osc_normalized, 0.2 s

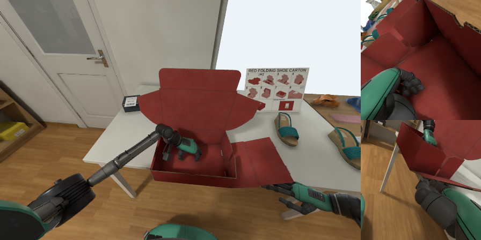R 289 -369 778, -3 33 -94, 53 81 27, 41, tips 55 91 68, 28 141 99, 4 153 102, -18 145 98, -39 123 85. L 428 11 797, 1 -1 -100, -12 99 -1, 57, tips 16 -9 124, 21 -81 126, 4 -82 125, -13 -83 121, -28 -85 109. Base. Head 7 39. Camera 113 10 1357, 72 10 -68, 12 -99 -1

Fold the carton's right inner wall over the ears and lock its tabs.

[0.166, 0.022, 0.145, -0.036, -0.087, 0.199, 0.11, 0.000, 0.000, 0.000, -0.011, 0.014, -0.012, 0.000, 0.000, 0.000, 0.000, 0.000, 0.000, 0.000, 0.000, 0.000, 0.000, 0.000, 0.000, 0.000, 0.000, 0.000, -0.14, 0.000, 0.000, 0.000, 0.000, 0.000, 0.000, 0.000, 0.000, 0.000, 0.000, 0.000, 0.000, 0.000, 0.000, 0.000, 0.000, 0.000, 0.000, 0.000, 0.000]
